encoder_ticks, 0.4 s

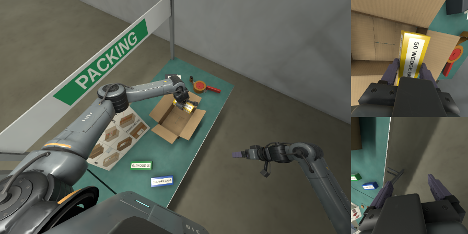R joints 36 60 -51 96 -80 -7 95, 393 -326 1004, -11 29 -95, 33 -89 -31, 94. L joints 65 20 -87 65 -60 -26 -154, 594 112 971, 25 -5 -97, 95 -17 26, 57. Torso joints 622. Base. Head 22 69. Camera 212 21 1730, 33 14 -93, 38 -93 0
2459,2729,1469,3141,1134,1967,3128,94,2785,2275,1060,2791,1362,1753,299,57,622,0,0,2048,2299,2831

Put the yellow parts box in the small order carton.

2459,2729,1469,3141,1134,1967,3127,94,2743,2238,1018,2697,1459,1775,232,48,622,0,0,2048,2297,2831
